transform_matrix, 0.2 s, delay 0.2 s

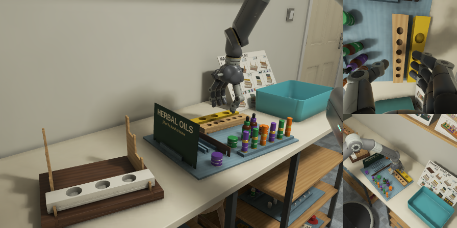R 456 -504 111, 8 -5 -100, 79 -60 9, 57, tips 0 -41 175, 30 39 178, 0 39 178, -30 39 178. Base. Camera 297 629 475, 32 -89 -34, -94 -34 0
matrix: 0.606 0.791 0.082 0.456 0.795 -0.604 -0.046 -0.504 0.013 0.093 -0.996 0.111; gripper: 0.057; thumb: 0.000 -0.041 0.175; index: 0.030 0.039 0.178; middle: 0.000 0.039 0.178; ring: -0.030 0.039 0.178
base: 0.000 0.000 0.000

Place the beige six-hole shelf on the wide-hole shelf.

matrix: 0.604 0.793 0.086 0.455 0.797 -0.600 -0.066 -0.509 -0.001 0.108 -0.994 0.076; gripper: 0.058; thumb: 0.000 -0.041 0.176; index: 0.030 0.040 0.178
